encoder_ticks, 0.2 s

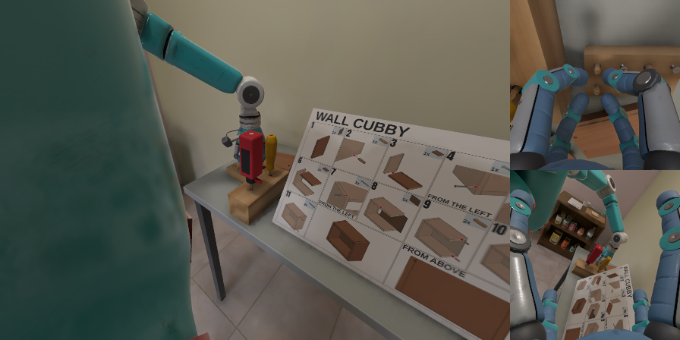R joints 43 36 -13 110 132 -76 60, 342 -94 492, -40 91 -7, 90 37 -24, 126, tips 0 -73 123, 72 0 123, 0 72 123, -72 0 123. L joints 29 82 -58 97 80 -60 -5, 361 510 79, 1 0 -100, -88 47 0, 22, tips 0 18 123, 18 0 123, 0 -18 123, -18 0 123. Torso joints 580. Base. Head 60 33. Camera 121 77 375, 43 73 -54, 86 -51 0
2535,2459,1906,3299,3546,1179,2734,126,0,-73,123,72,0,123,0,72,123,-72,0,123,2380,2983,1384,3152,2958,1364,1992,22,0,18,123,18,0,123,0,-18,123,-18,0,123,580,0,0,2048,2726,2419

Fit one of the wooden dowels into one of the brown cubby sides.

2535,2459,1906,3299,3546,1179,2734,126,0,-73,123,72,0,123,0,72,123,-72,0,123,2365,2964,1376,3134,2939,1385,1992,22,0,18,123,18,0,123,0,-18,123,-18,0,123,580,0,0,2048,2724,2419
